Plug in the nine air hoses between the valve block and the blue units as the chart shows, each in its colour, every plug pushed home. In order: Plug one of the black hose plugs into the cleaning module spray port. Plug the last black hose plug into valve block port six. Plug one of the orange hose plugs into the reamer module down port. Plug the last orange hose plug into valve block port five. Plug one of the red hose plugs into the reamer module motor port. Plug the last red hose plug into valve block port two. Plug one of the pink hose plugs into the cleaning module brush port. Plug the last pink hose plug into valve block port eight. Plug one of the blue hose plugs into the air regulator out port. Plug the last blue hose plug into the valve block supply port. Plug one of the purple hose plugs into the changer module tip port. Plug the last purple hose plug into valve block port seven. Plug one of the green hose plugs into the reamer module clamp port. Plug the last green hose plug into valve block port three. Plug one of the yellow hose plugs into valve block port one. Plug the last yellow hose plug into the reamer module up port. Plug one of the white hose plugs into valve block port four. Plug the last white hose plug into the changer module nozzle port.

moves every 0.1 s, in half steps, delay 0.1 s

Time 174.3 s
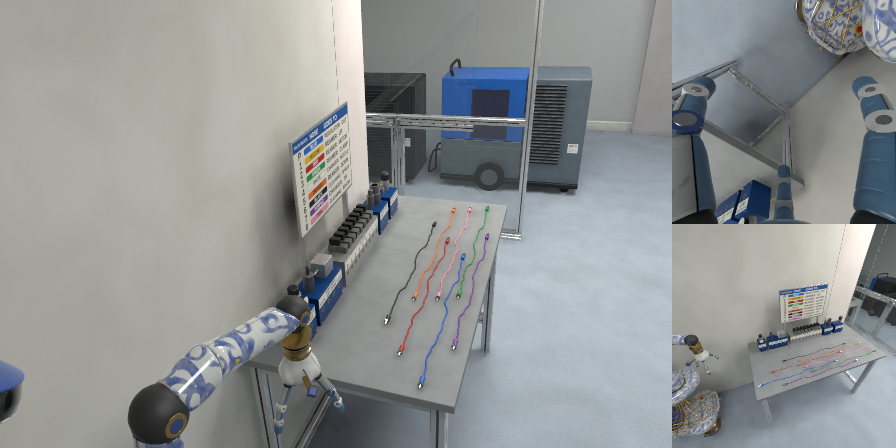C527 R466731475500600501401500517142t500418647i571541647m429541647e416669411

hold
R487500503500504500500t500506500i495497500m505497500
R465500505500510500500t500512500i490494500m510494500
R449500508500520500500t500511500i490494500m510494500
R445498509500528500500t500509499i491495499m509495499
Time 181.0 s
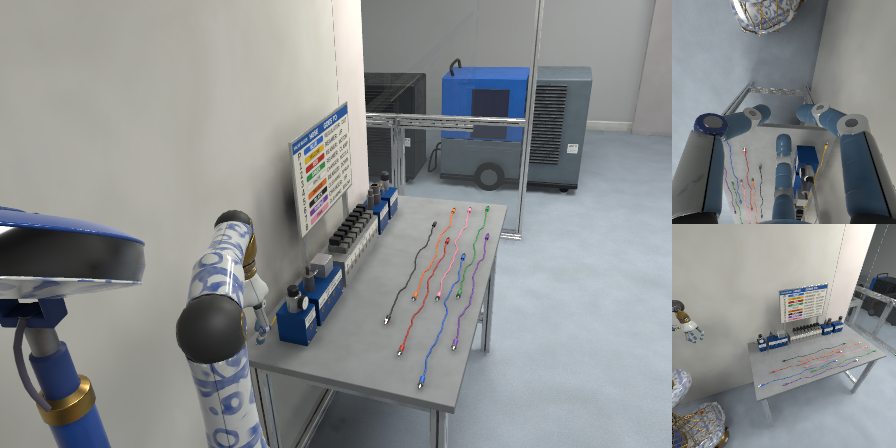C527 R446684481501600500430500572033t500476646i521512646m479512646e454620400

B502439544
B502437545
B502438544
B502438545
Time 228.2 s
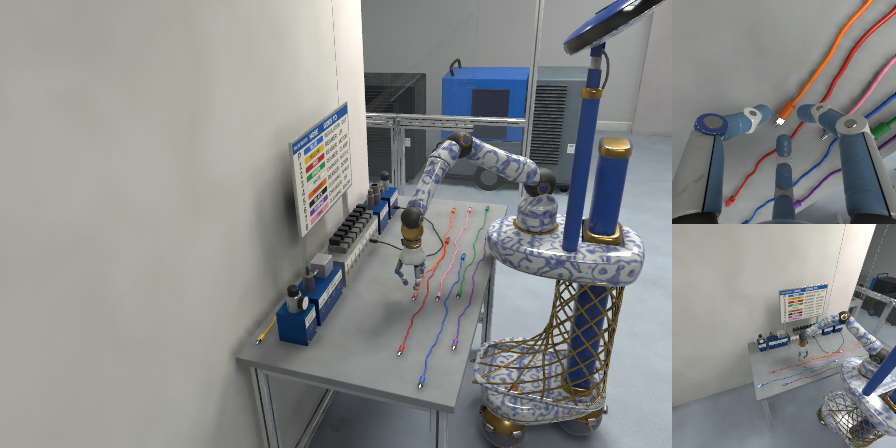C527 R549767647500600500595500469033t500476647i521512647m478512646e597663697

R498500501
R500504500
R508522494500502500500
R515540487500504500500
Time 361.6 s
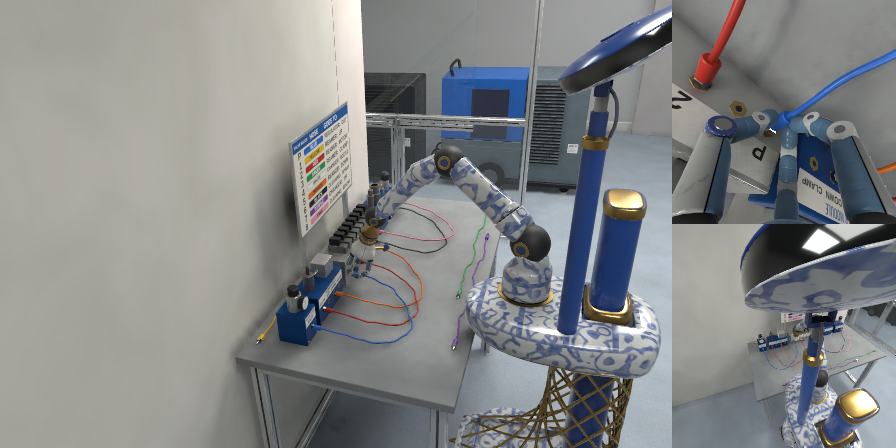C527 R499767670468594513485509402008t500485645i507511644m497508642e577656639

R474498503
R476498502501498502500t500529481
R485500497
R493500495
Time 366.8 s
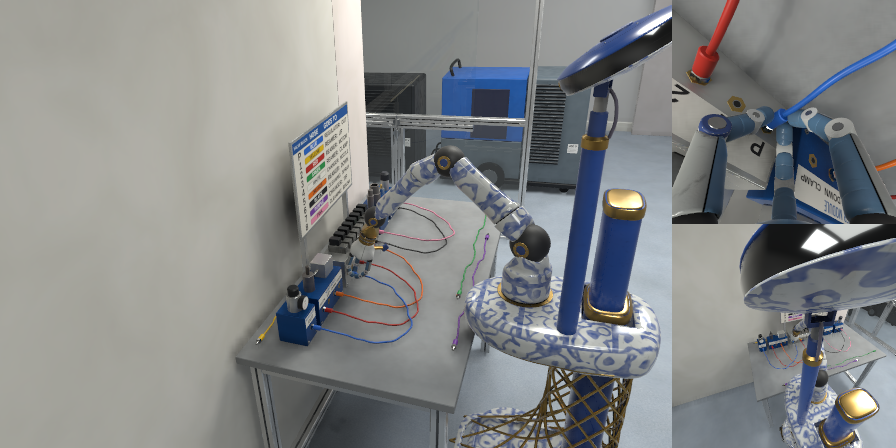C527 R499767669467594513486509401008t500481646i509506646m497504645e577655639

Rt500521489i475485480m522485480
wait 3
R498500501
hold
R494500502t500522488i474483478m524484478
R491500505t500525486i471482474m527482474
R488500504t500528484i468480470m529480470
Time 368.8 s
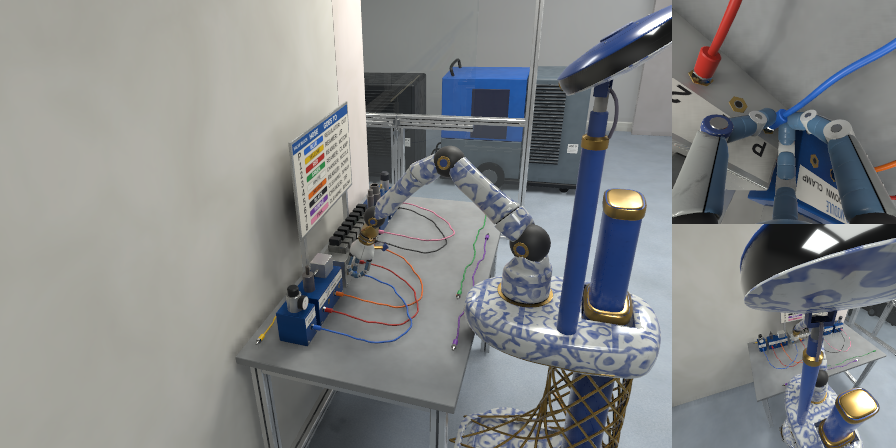C527 R499766669467594514485509402008t500481645i509508646m498505645e577655639

Rt500499500i501500500m499501500
Rt500499499i501500499m499501499
Rt500498499i501501499m498501499
Rt500498500i502501499
Rt500498500
Rt500499500
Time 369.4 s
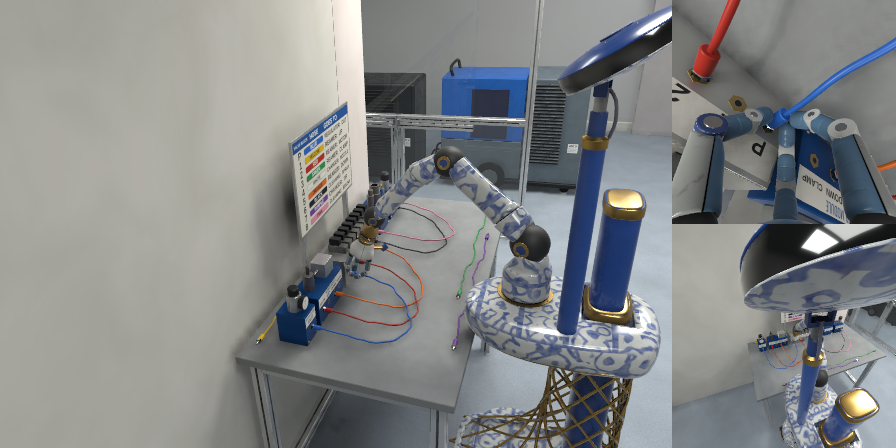C527 R498767669467593514485509401015t500477645i512510645m495507644e577655639

Rt500500501i505501501m492503502
Ri505501501m489504502
R502500499t500501501i505501501m489503502
R504500499t500502501i503500501m493502501
Rm495501501
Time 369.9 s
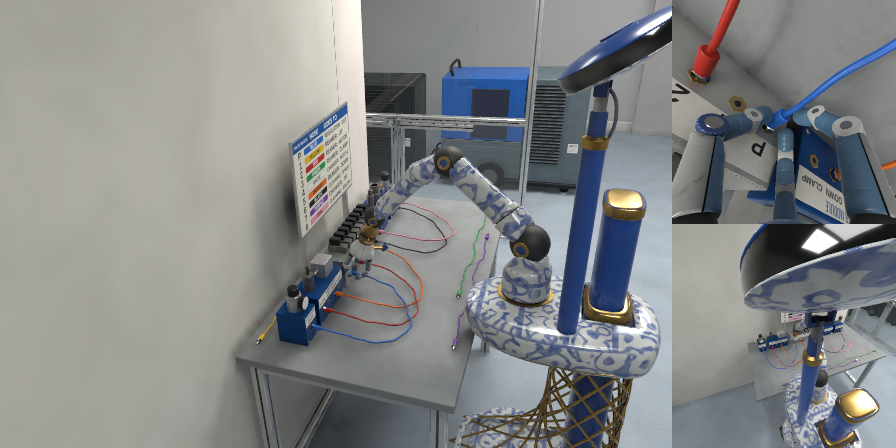C527 R498767669467593514486509401024t500478646i517511646m485510646e577655639

R504500499m496501500
Rm497500501
R503498497
Rm501500500
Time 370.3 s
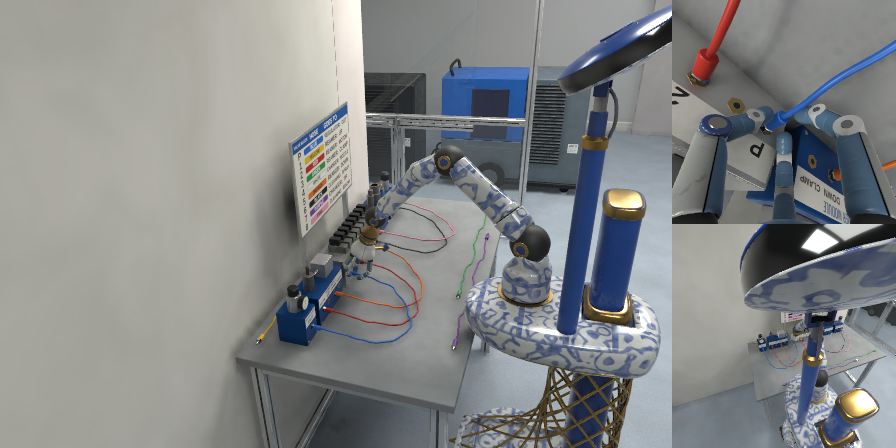C527 R499767669467593514485509401027t500479647i518511647m481511647e577655639

hold
hold
R500504503496506495500t500501499
R498506504494510492500
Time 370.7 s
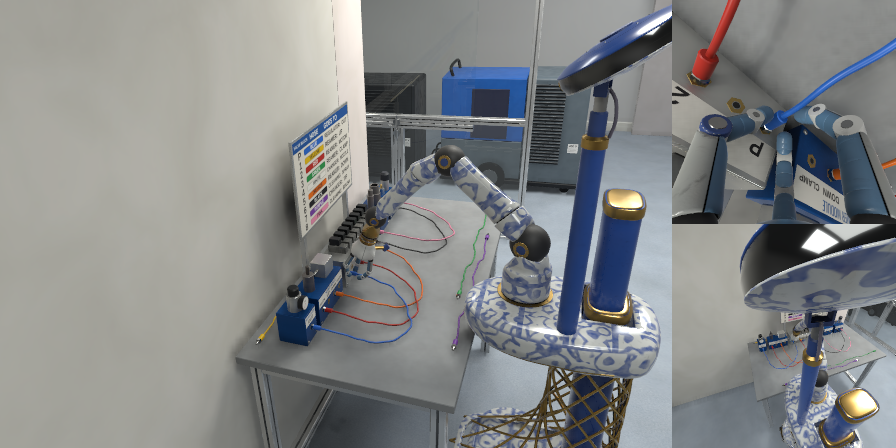C527 R499767669468594513484508402026t500479647i518511647m482511647e577655639

R497506503495506494500
Rm499499500
Rm498498500
R498500501t500500501
Rt500499501i497498500m500497501
Ri495497500m502496501
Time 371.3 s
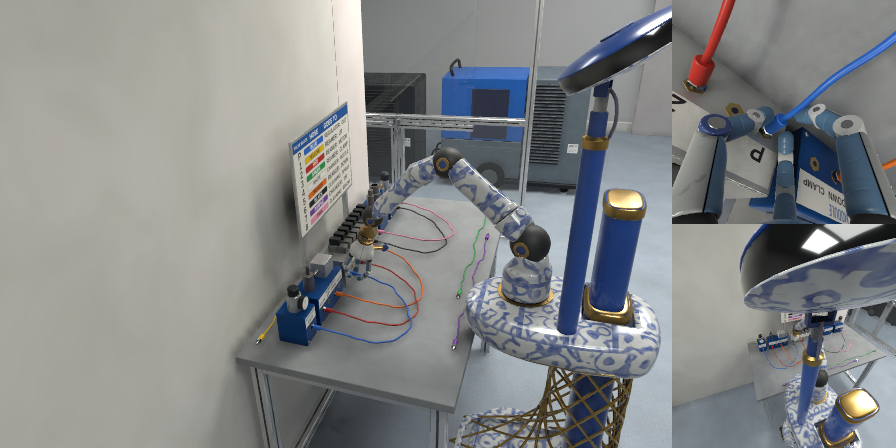C527 R499768669471595512482507402025t500479647i518511647m484512646e576657639

Rt500499500
Ri495497500m504495500
Ri495497500m504495500
Ri495497500m504496500
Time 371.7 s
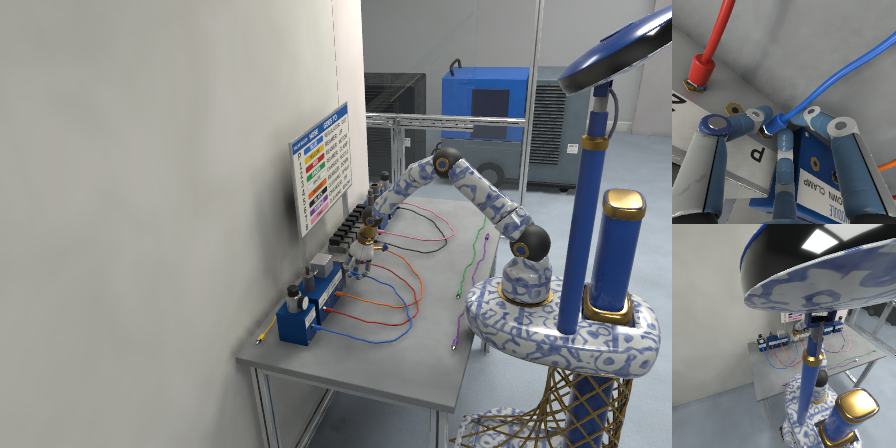C527 R499768669471595512482507402018t500478647i513507647m487508647e576657639

Ri494497500m505497500
Rt500501500i498499499m502499499
Rt500510496i488493492m511493493
Rt500521490i475485481m524485482
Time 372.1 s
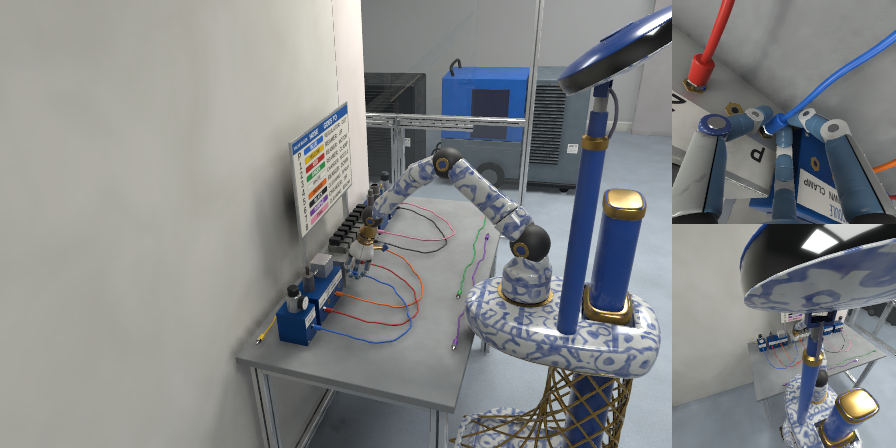C527 R499768669471595512482507402014t500479647i510506648m490506647e576657639

Rt500528484i467481470m532480471
Rt500529482i466480467m531479469
Rt500530481i465479466m531479468
hold
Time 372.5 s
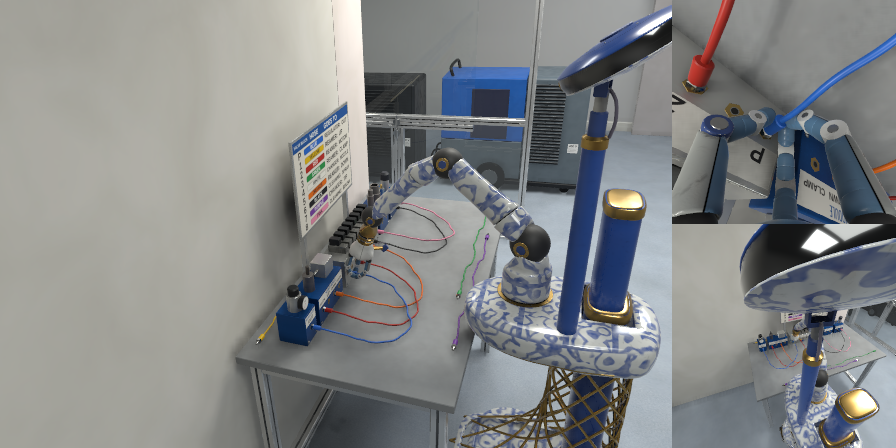C527 R499768669471595512482507402006t500482645i507505646m496506645e576657639

hold
R503498500
R504498499500502500500
hold
R504498499
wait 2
R500498500
R494498499
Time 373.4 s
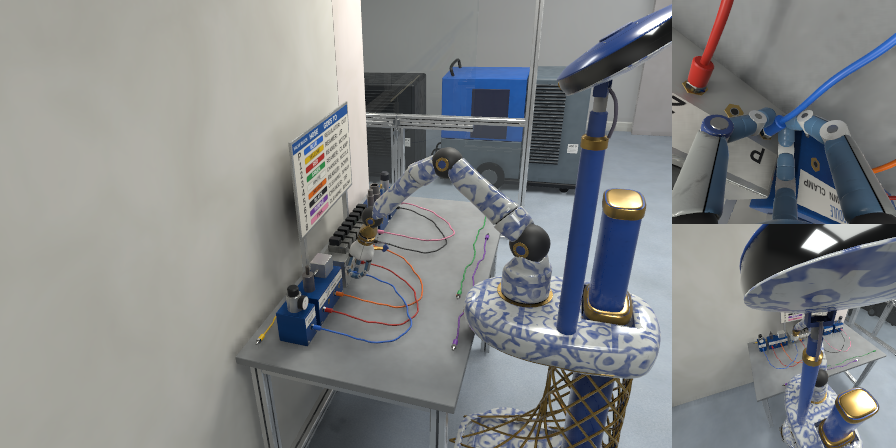C527 R499768669471595512481507402006t500482645i507505645m496506645e576657639

R490498500
R487498503
R485498504
R483498504
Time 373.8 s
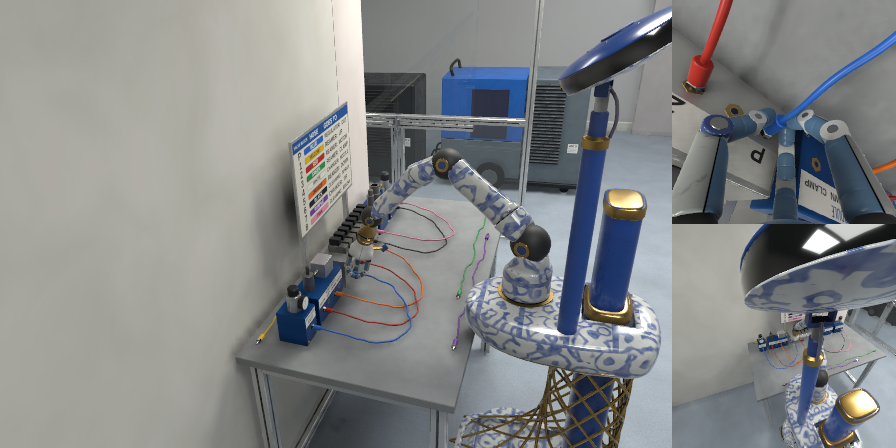C527 R499768669472595512480506402006t500482645i507505646m497506644e575658639

R484496505
hold
R491496502
R497496500
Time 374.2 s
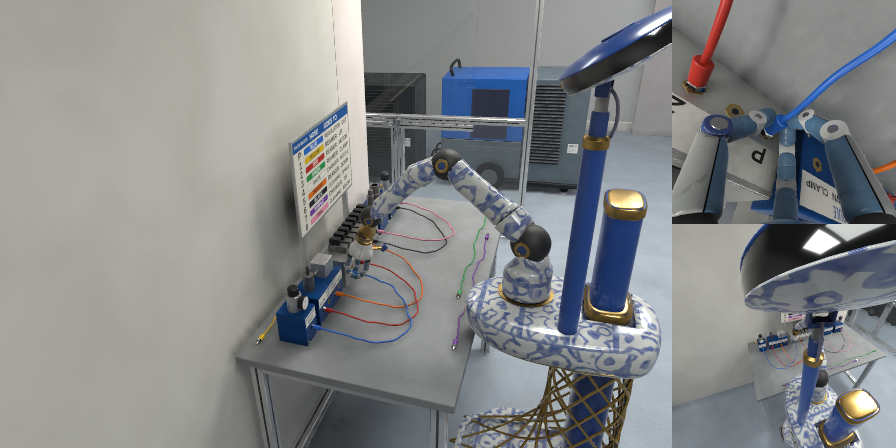C527 R499768669473595512480506402007t500482645i508506646m497506644e575658639

R499498498
R500498497
hold
hold
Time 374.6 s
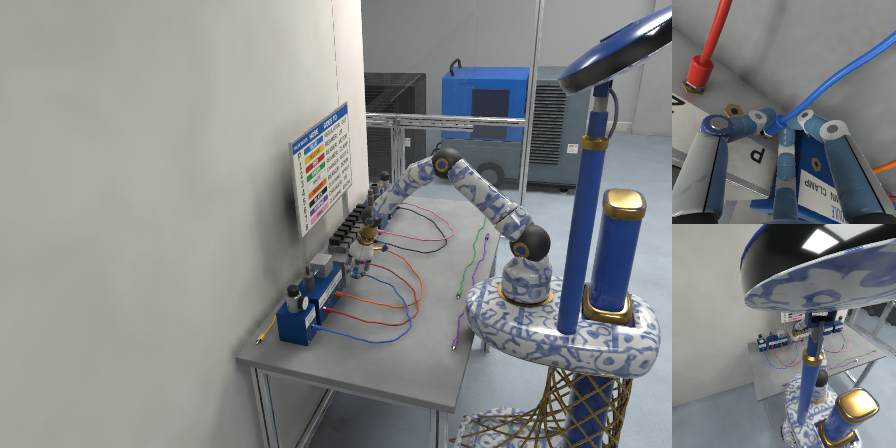C527 R499768669472595512480507402006t500482645i507505646m497505644e575657639

R503498497
R507498496
R507498496
hold
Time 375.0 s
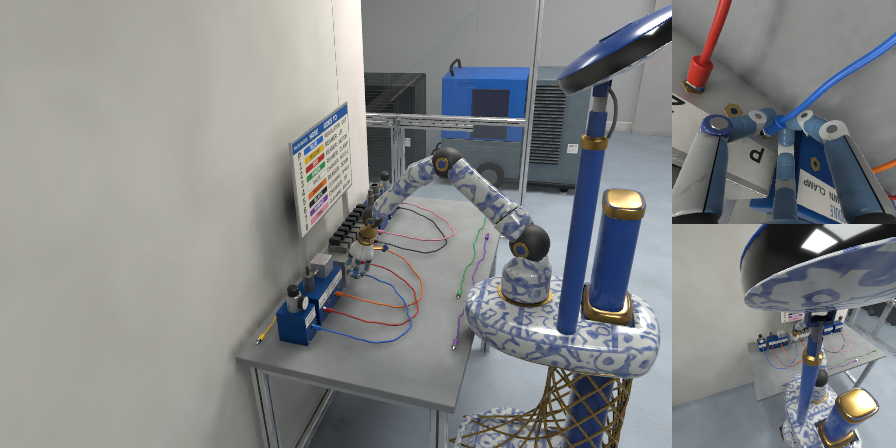C527 R499768669471595512481507402006t500482645i506505646m496505645e576656639

Ri467480467m531480467
hold
R506498498t500524487i473484477m525484477
R504498499t500508497i490494494m510494494
R500498500t500499500i501500500m500499500
Rt500499500i501500500m499500500
Rt500499499i501500499m499500499
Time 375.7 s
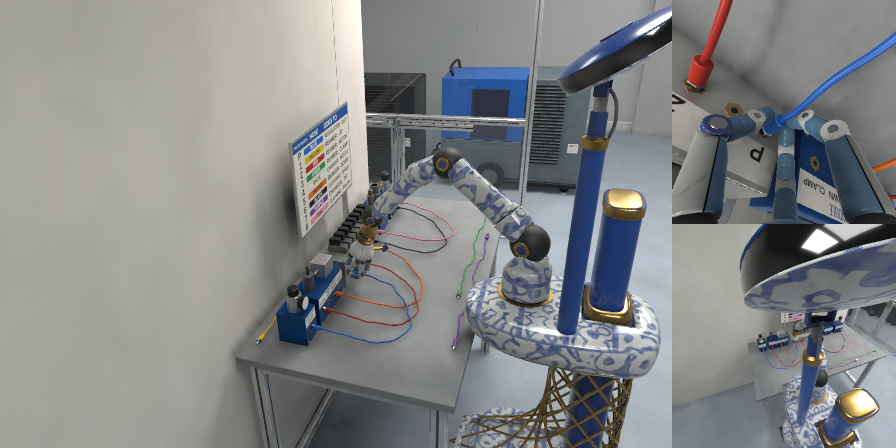C527 R499767669471595512481507402011t500479646i509506647m495507646e576656639

Rt500499499i501501499m498500499
Rt500497499i502501499m497501499
hold
Rt500499500
Rt500502500
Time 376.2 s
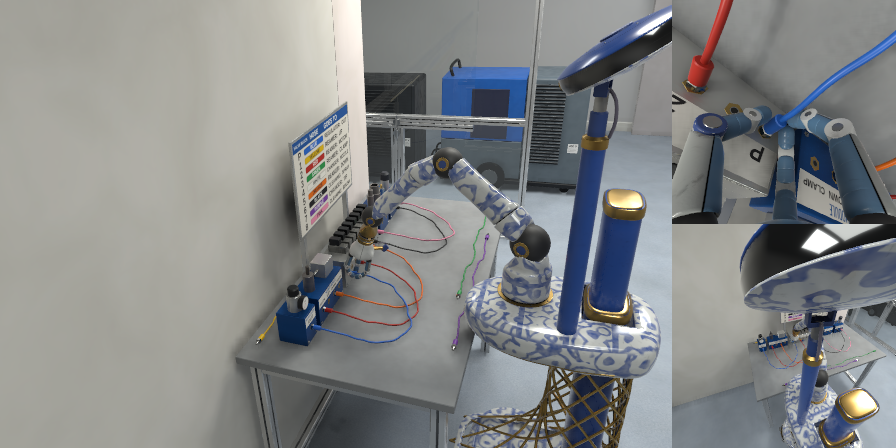C527 R499767669472595512481507402016t500476645i510507646m492508644e576656639

Rt500502501i505503501m494502502
Rt500502501i507503501m492503502
Rt500502501
R503496500t500499501i506503501m493502501
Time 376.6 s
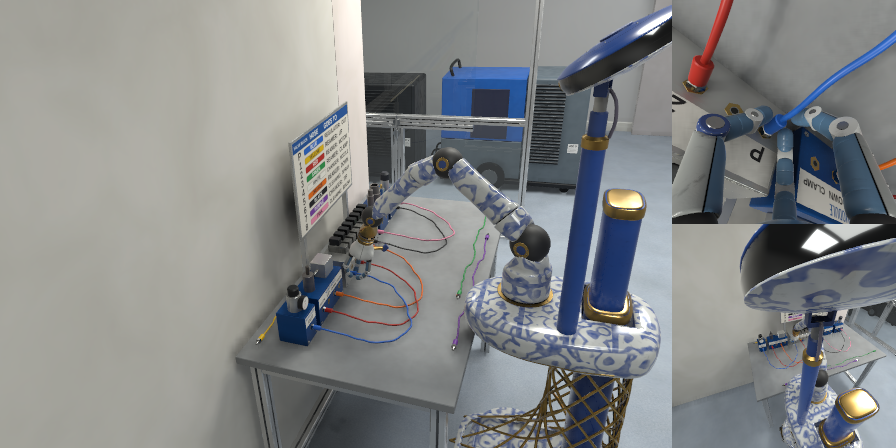C527 R499767669472595512481507402022t500478646i516510646m486510646e576656639

R515478496499504498500t500497500i505503500m492503500
R533460493499512498500i504502500m492502501
R562450501497522497500m496501500
R585452516498528494500m499500500
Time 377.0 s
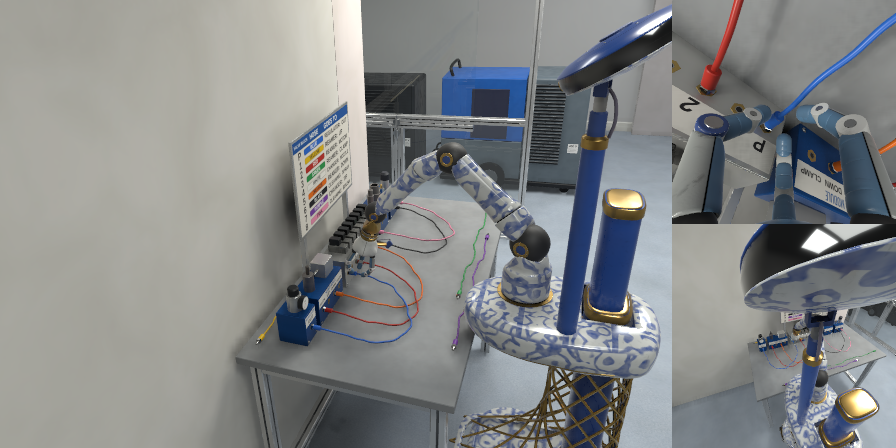C527 R506761668473595514473506404033t500476646i521512647m478512647e581649636

R598464531496532493500m501500500
R602476543496534493500
R604488549495536494500
R603494553495534494500
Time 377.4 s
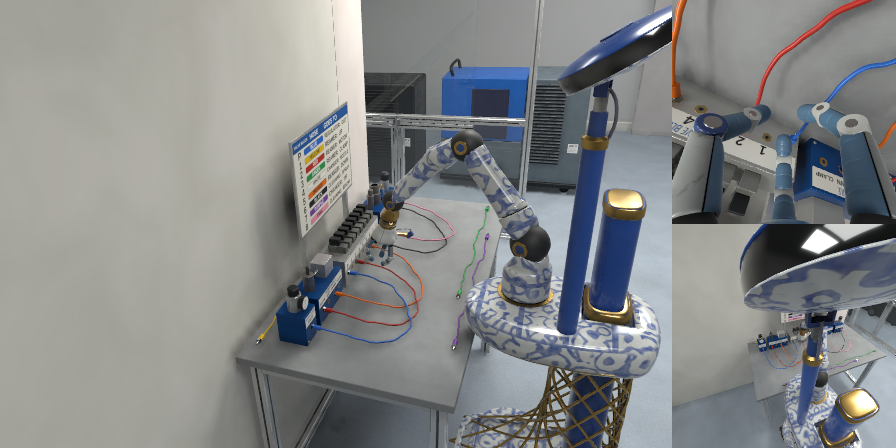C527 R528755676480597517450505413033t500476646i521512647m479512647e591640634

R601498554495534494500
R598500554495534494500
R597502555495534494500
R597502555493534495500
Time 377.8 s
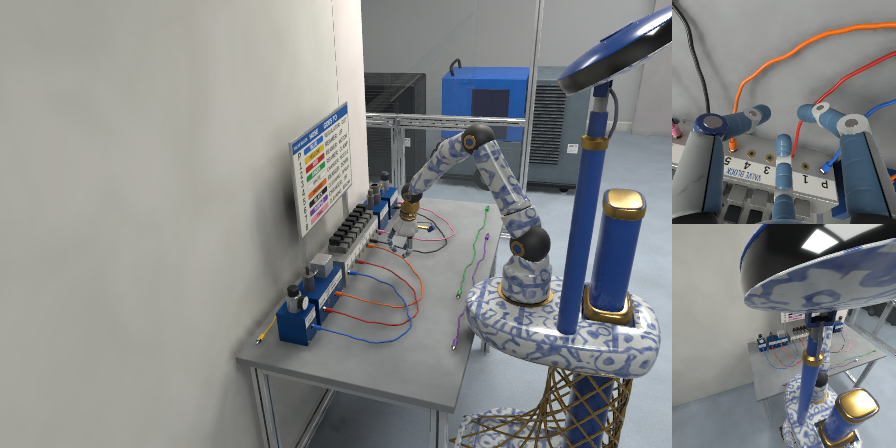C527 R549755687488598517431504428033t500476646i521512647m479512647e599638636

R598502557495534497500
R600502556495534497500
R597502555495534497500
R597502555495534497500
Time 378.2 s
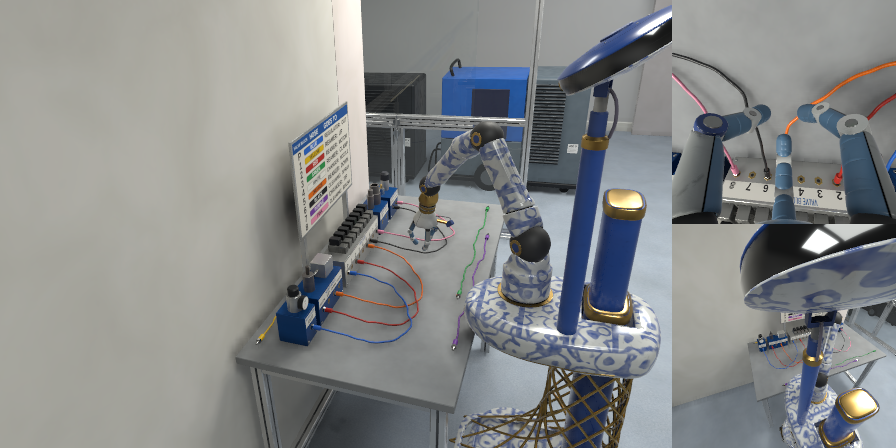C527 R570756699494599515415503447033t500476646i521512647m479512647e606638641

R597502555495534497500
R600502556495534497500
R598502557493534498500
R598502557494534499500
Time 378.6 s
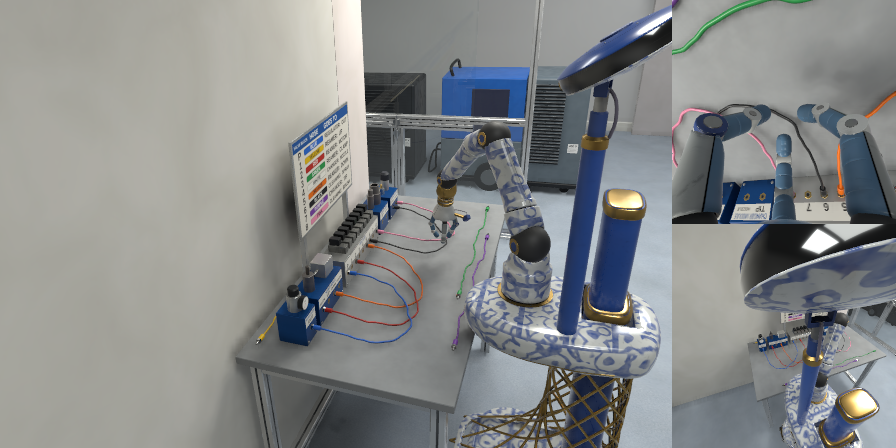C527 R591756711499599511405502470033t500476646i521512647m479512647e613641646

R597502555494534499500
R597502555494534499500
R597504555494534499500
R600506556494534499500
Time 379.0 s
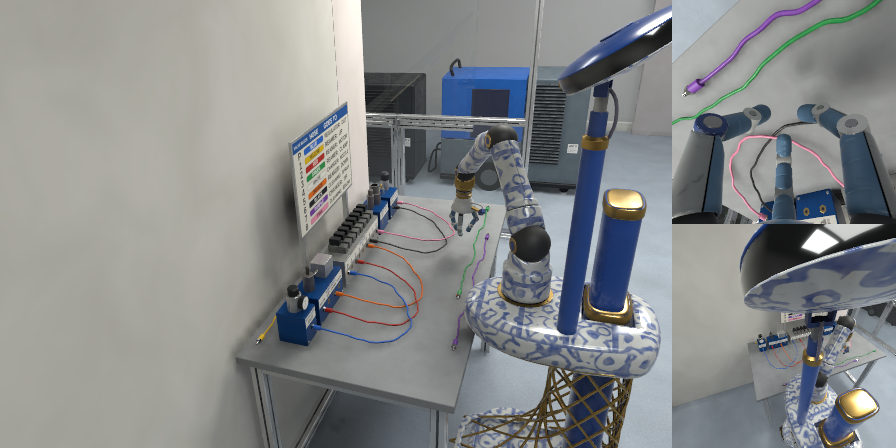C527 R612757723501600506400501495033t500476646i521512647m479512647e621647654

R597508555496532501500
R597514555496532501500
R591524552496532501500
R578534545496530501500
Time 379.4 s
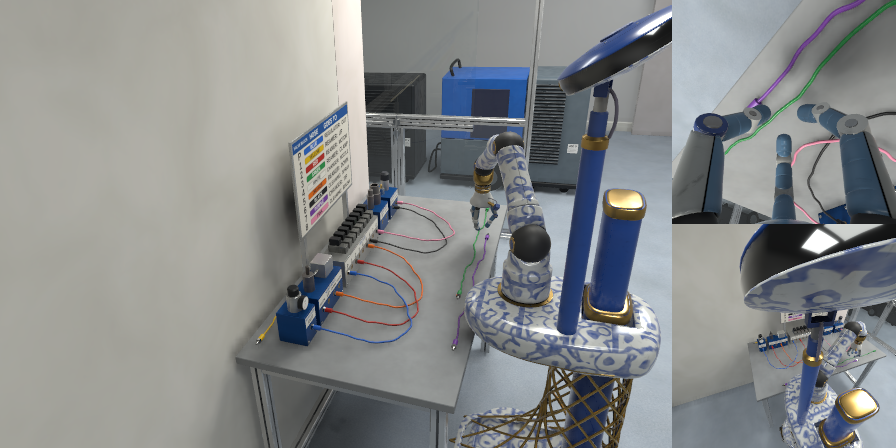C527 R632760734501600501402500518033t500476646i521512647m479512647e629657662

R548540528497524500500
R522540511500516500500
R504526502500508500500
hold
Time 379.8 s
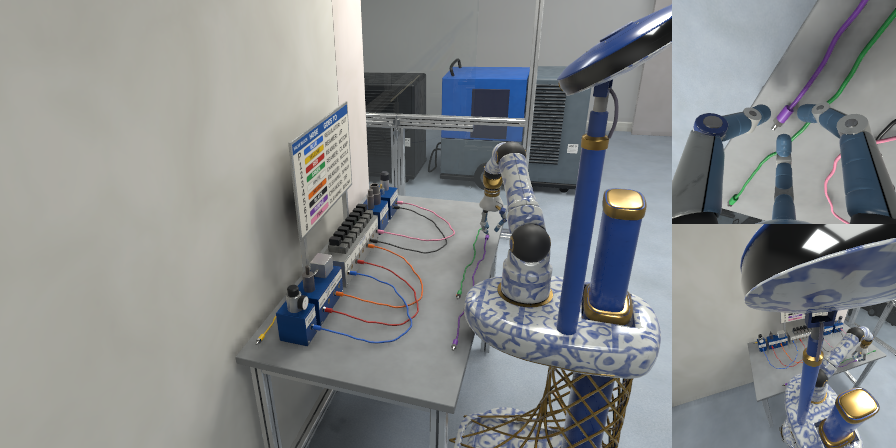C527 R639767737500600499405500531033t500476646i521512647m479512647e632666667

R500500500
hold
hold
hold
R491520515
